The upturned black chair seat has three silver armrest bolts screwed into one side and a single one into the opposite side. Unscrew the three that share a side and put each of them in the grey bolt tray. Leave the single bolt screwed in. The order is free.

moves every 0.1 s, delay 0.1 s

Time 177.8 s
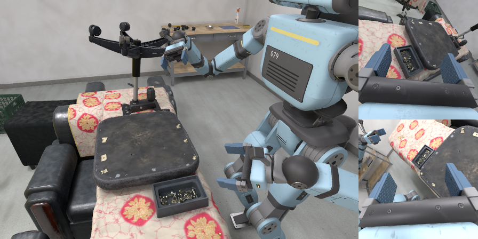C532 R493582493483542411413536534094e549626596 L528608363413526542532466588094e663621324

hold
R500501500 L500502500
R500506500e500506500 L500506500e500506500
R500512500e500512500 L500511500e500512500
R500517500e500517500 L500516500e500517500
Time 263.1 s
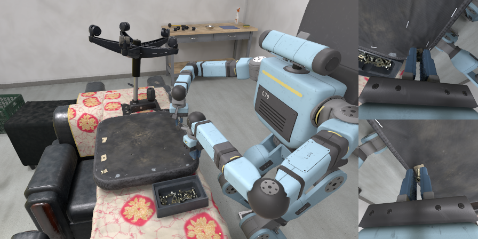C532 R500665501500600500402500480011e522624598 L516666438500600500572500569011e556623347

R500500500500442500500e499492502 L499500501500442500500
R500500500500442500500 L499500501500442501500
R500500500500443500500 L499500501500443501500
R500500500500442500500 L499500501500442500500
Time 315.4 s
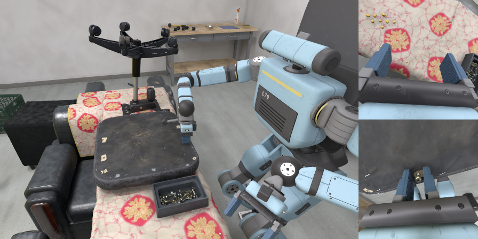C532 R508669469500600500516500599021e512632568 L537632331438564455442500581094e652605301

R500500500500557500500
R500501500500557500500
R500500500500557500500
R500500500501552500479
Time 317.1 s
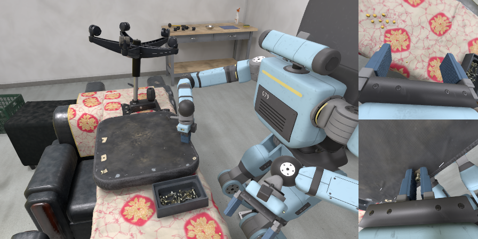C532 R508669469500600500517500599012e512632568 L537633331438564455442500581094e652604301

R500500500500442500500e497487502
R500500500500442500500
R500500500500443500500
R500500500500443500500
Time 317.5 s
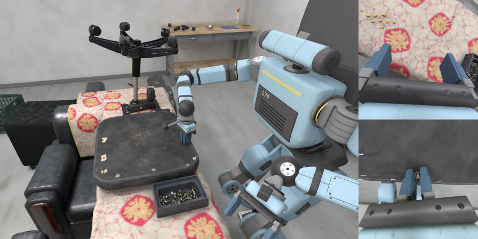C532 R508669469500600500433500575012e511627569 L537633331438564455442500581094e652604301

R500500500500442500500
R500500500500442500500
R500500500500443500500
R500500500500442500500
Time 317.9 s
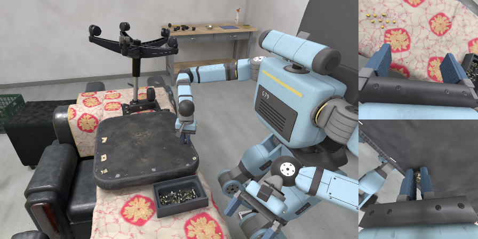C532 R508669469500600500400500495012e510624569 L537633331438564455442500581094e652604301

R500500500500442500500
R500500500500442500500
R500500500500442500500
R500500500500443500500
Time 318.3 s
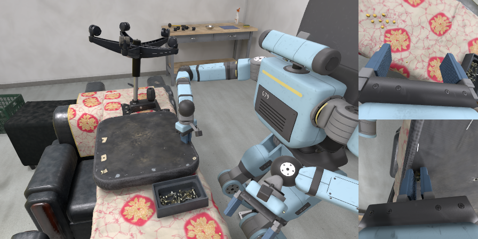C532 R508669469500600500442500418012e510621569 L537633331438564455442500581094e652604301

R500500500500443500500
R500499500500442500500
R500499500500442500500e499491501
R500499500500442500500
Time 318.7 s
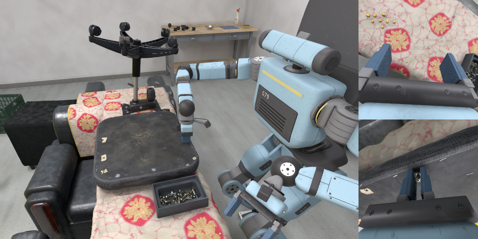C532 R508669469500600500527500404012e509617569 L537633331438564455442500581094e652604301

R500498500500443500500
R500498500500443500500
R500498500500446500500
R500498500500467500500
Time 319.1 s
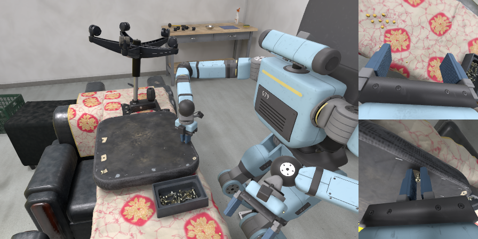C532 R508669469500600500592500460012e509615569 L537633331438564455442500581094e652604301

R500498500500489500500
hold
hold
R500499500500504500510
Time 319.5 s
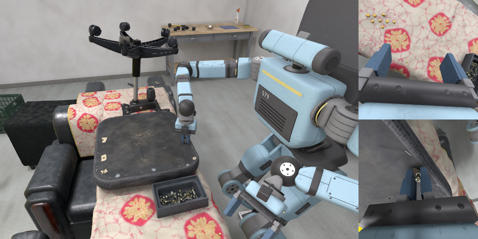C532 R508669469500600500598500479012e509615569 L537633331438564455442500581094e652604301

R500500500500511500500
R500500500500530500500
R500501500500548500500
R500501500500556499500e500502499
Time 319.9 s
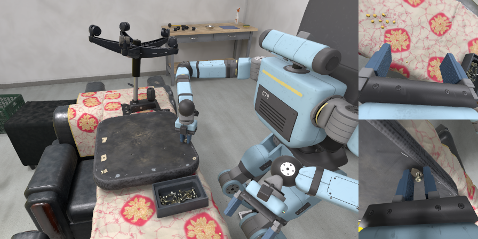C532 R508669469500600500585500448022e509616569 L537632331438564455442500581094e652604301

R500501500500557499500
R500500500500557500500
R500500500500557500500
R500500500500557500500
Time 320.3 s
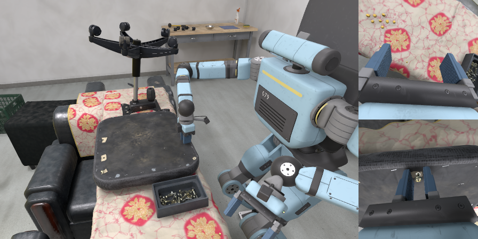C532 R508669469500600500514500401022e509618569 L537633331438564455442500581094e652605301

R500500500500557500500
R500500500500557500500
R500500500500557500500
R500500500500557500500
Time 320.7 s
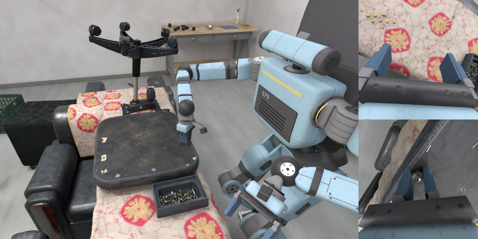C532 R507669469500600500432500427022e510621569 L537633331438564455442500581094e652605301

R500501500500557500500
R500501500500557500500
R500500500500557500500
R500499500500557500500
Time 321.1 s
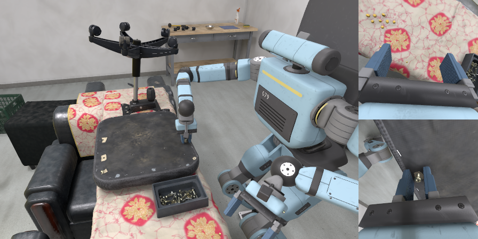C532 R507669469500600500400500507022e511625569 L537633331438564455442500581094e652605301

R501500500500557500500
R500501500500557500500e501505498
R500500500500557500500
R500500500500557500500
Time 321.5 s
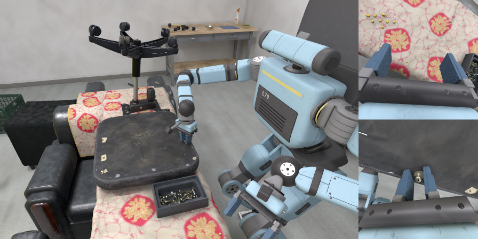C532 R507669469500600500442500582022e511628569 L537632331438564455442500581094e652604301

R500500500500557500500
R500500500500557500500
R500501500500556500500
R500500500500556500500
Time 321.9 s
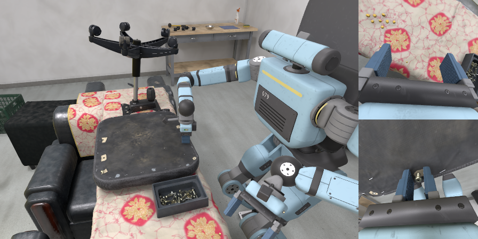C532 R508669469500600500527500596022e512633568 L537633331438564455442500581094e652604301

R500500500500557499500
R500500500500557499500
R500500500501553500478
R500500500501533500500
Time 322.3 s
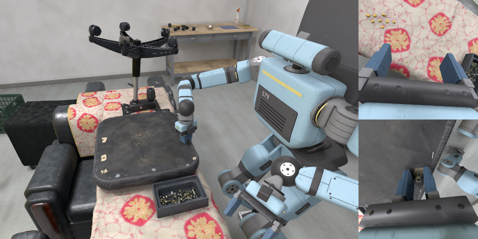C532 R508669469500600500591500541022e514638568 L537633331438564455442500581094e652604301

hold
hold
hold
hold
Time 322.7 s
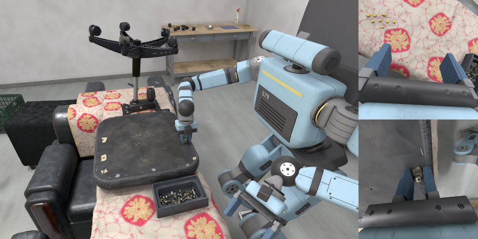C532 R508669469500600500597500524012e514639567 L537633331438564455442500581094e652604301

R500500500500496500500
R500500500500475500500
R500500500500453500500
R500500500500444500500e496485502
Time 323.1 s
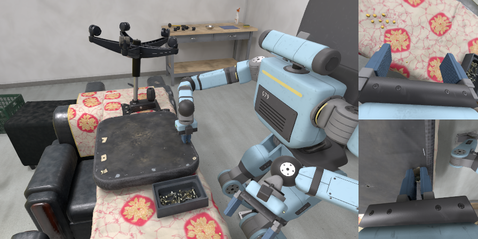C532 R508669469500600500587500549012e513637568 L537633331438564455442500581094e652604301

R500500500500443500500
R500500500500443500500
R500500500500442500500
R500500500500442500500
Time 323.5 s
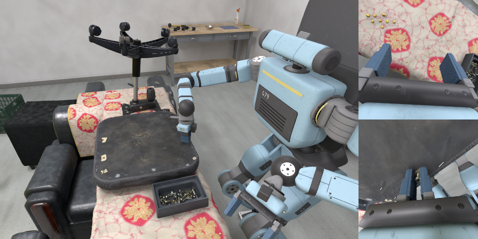C532 R508669469500600500517500599012e512631568 L537633331438564455442500581094e652604301

R500500500500443500500
R500500500500443500500
R500500500500442500500
R500500500500442500500
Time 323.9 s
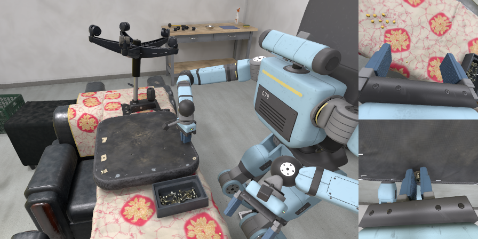C532 R508669469500600500434500575012e511627569 L537633331438564455442500581094e652604301

R500500500500443500500
R500500500500443500500
R500500500500442500500
R500500500500442500500
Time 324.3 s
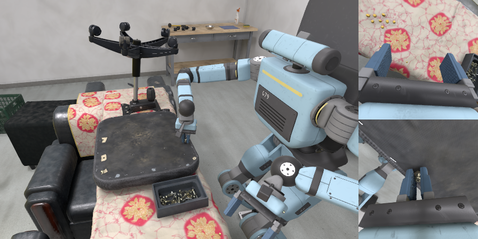C532 R508669469500600500400500495012e510623569 L537633331438564455442500581094e652604301

R500500500500442500500
R500500500500442500500
R500500500500442500500
R500500500500442500500
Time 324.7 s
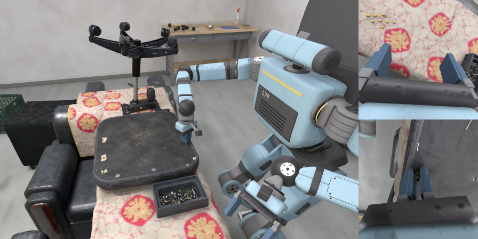C532 R508669469500600500442500419012e510620569 L537632331438564455442500581094e652604301

R500500500500443500500
R500499500500443500500
R500499500500442500500
R500499500500442500500e499491499
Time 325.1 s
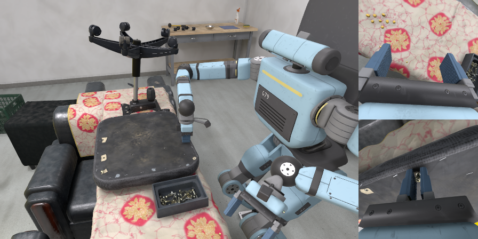C532 R508669469500600500527500404012e509618569 L537633331438564455442500581094e652604301

R500498500500442500500
R500498500500442500500
R500498500500447500500
R500498500500468500500
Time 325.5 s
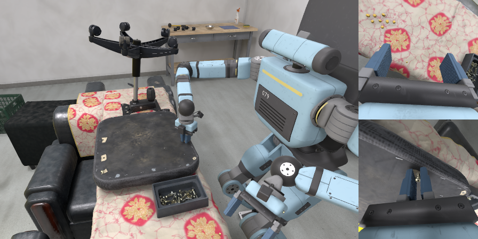C532 R508669469500600500592500461012e509615569 L537633331438564455442500581094e652604301

R500498500500489500500
hold
hold
R500499500500504500510
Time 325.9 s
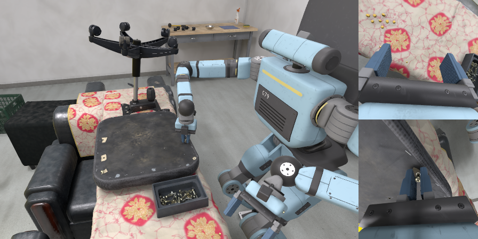C532 R508669469500600500598500479012e509615569 L537633331438564455442500581094e652604301

R500500500500511500500
R500500500500530500500
R500501500500548500500
R500501500500556500500
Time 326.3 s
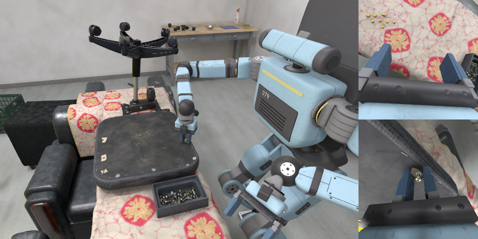C532 R508668469500600500585500447022e509616569 L537632331438564455442500581094e652604301

R500501500500557500500e500503500
R500500500500557500500
R500500500500557500500
R500500500500557499500
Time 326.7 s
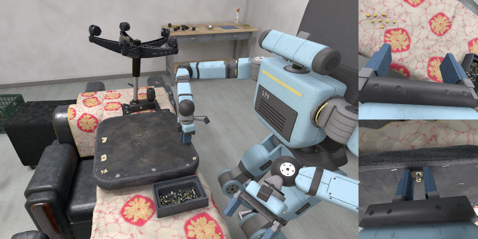C532 R508669469500600500513500401022e509618569 L537633331438564455442500581094e652604301

R500500500500557500500
R500500500500557500500
R500500500500557500500
R500500500500557500500
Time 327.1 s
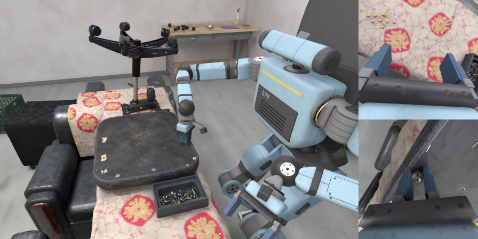C532 R507669469500600500432500427022e510621569 L537633331438564455442500581094e652604301

R500500500500557500500
R500500500500557500500e501506500
R500501500500557500500
R500500500500557500500
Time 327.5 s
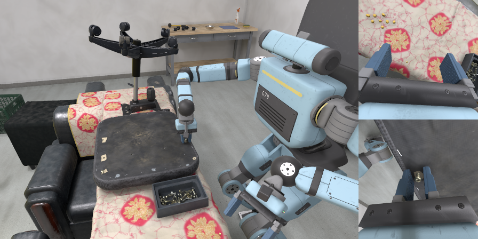C532 R507669469500600500400500507022e510625569 L537633331438564455442500581094e652604301

R500500500500557500500
R501500500500556500500
R500500500500557500500e501506499
R500501500500557500500
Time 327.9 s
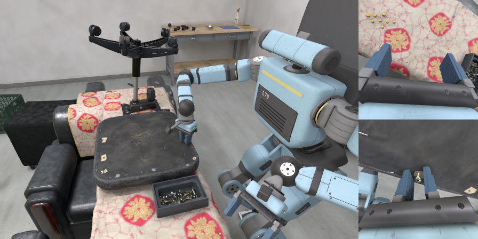C532 R508668469500600500442500581022e511628569 L537633331438564455442500581094e652605301

R500500500500557500500
R500500500500557500500
R500500500501557500500
R500500500500557500500
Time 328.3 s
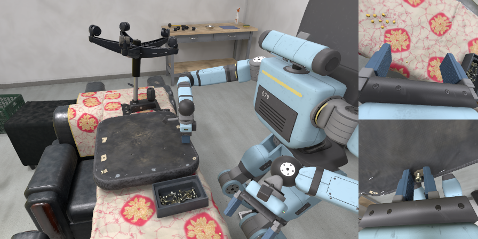C532 R508669469500600500526500596022e512633568 L537632331438564455442500581094e652605301

R500500500500557500500
R500500500500557499500
R500500500500553500478
R500501500500532500500
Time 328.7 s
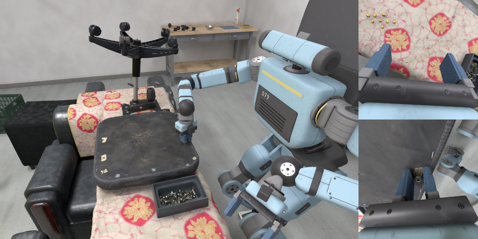C532 R507668469500600500591500541022e514638568 L537633331438564455442500581094e652605301

R500500499500511500500
hold
R500500500
R500500500500499500500
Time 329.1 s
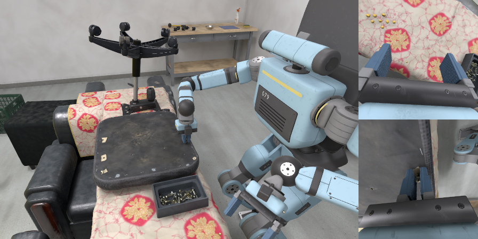C532 R508669469500600500597500523011e514639568 L537632331438564455442500581094e652605301

R500500500500495500500
R500500500500475500500
R500500500500453500500e496486501
R500500500500444500500
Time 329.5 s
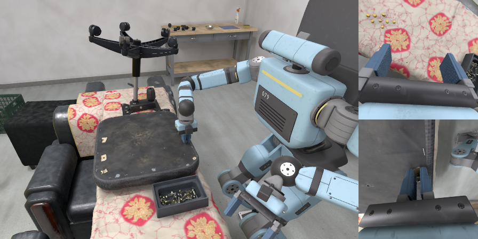C532 R508669469500600500587500549011e513636568 L537632331438564455442500581094e652605301

R500500500500443500500
R500500500500442500500
R500500500500442500500
R500500500500443500500
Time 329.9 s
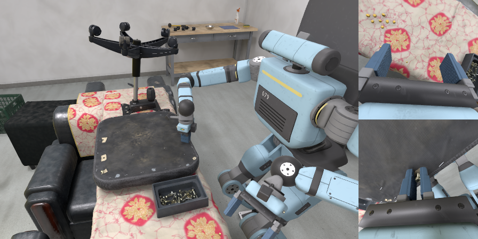C532 R508669469500600500517500599011e512631569 L537633331438564455442500581094e652605301

R500500500500443500500
R500500500500442500500
R500500500500442500500
R500500500499443500500
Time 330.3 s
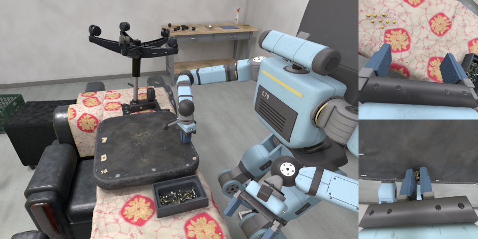C532 R508669469500600500433500575011e511627569 L537633331438564455442500581094e652605301

R500500500499442500500
R500500500500442500500
R500500500500442500500
R500500500500442500500e498489500
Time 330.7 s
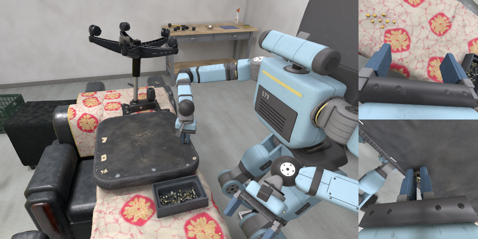C532 R508669469500600500400500495011e510624569 L537633331438564455442500581094e652605301

R500500500500442500500
R500500500500443500500
R500500500500443500500
R500499500500442500500
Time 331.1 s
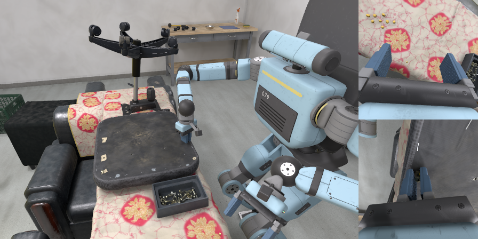C532 R508669469500600500442500419011e510620569 L537633331438564455442500581094e652605301

R500499500500442500500
R500499500500442500500
R500499500500442500500
R500498500500443500500
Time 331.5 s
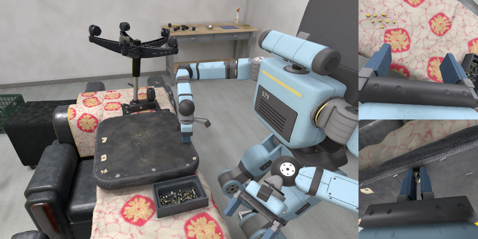C532 R508669469500600500528500404011e509617569 L537633331438564455442500581094e652605301

R500498500500443500500
R500498500500442500500
R500498500500446500500e499491499
R500498500500467500500
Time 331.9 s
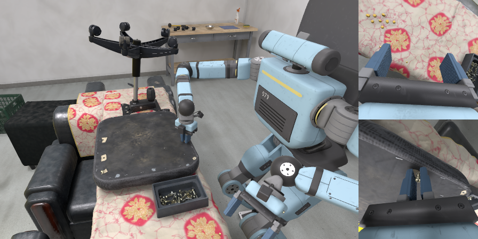C532 R508668469500600500592500460011e509615569 L537633331438564455442500581094e652605301

R500498500500489500500
hold
hold
R500499500500504500510
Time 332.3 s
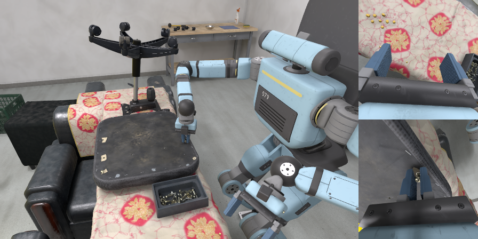C532 R508668469500600500598500479011e509614569 L537633331438564455442500581094e652605301

R500500500500511500500
R500500500500530500500
R500501500500548500500
R500500500500556500500
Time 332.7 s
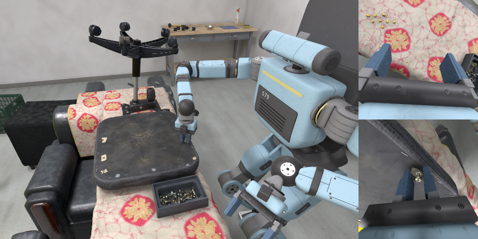C532 R508668469500600500585500448021e509616569 L537633331438564455442500581094e652605301

R500500500500557500500
R500500500500557500500
R500500500500557500500
R500500500500557500500
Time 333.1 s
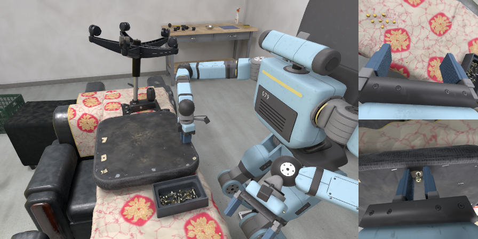C532 R508668469500600500514500401021e509618569 L537633331438564455442500581094e652605301

R500501500500557500500e501505501
R500500500500557500500
R500500500500557500500
R500501500500557500500
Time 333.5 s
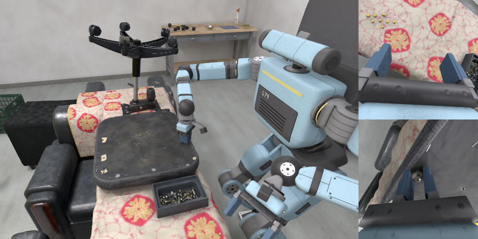C532 R508668469500600500432500427021e510621569 L537633331438564455442500581094e652604301

R500500500500557500500
R500500500500557500500e501506501
R500500500500557500500
R500500500500557500500
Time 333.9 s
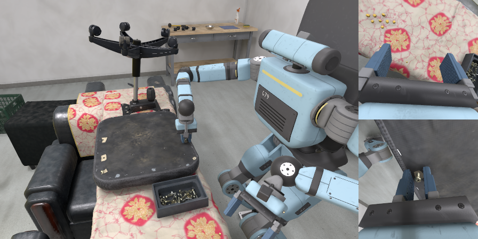C532 R508669469500600500400500507021e510624569 L537633331438564455442500581094e652604301

R500500500500557500500
R500500500500556500500
R500500500500557500500
R500500500500557500500e501506499
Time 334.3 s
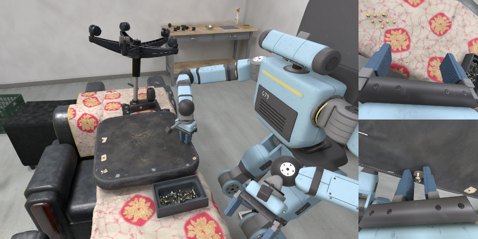C532 R507668469500600500442500581021e511629569 L537633331438564455442500581094e652604301

R500500500500557500500
R500500500500557500500
R501500500501557500500
R500500500501557500500
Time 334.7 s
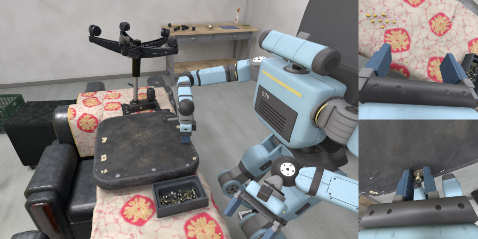C532 R508668469500600500527500596021e512632568 L537632331438564455442500581094e652605301

R499500499500557500500
R500501500500557500500
R501500500500552500479
R500500500500532500500
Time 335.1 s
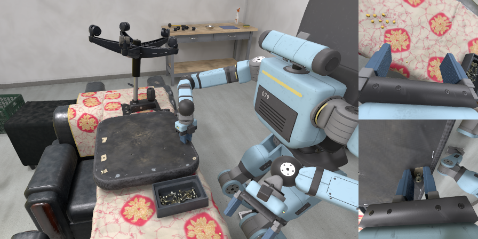C532 R507668469500600500591500541021e513637568 L537633331438564455442500581094e652605301

hold
R500500500500501500500
R500500500500496500500
R500500500500475500500
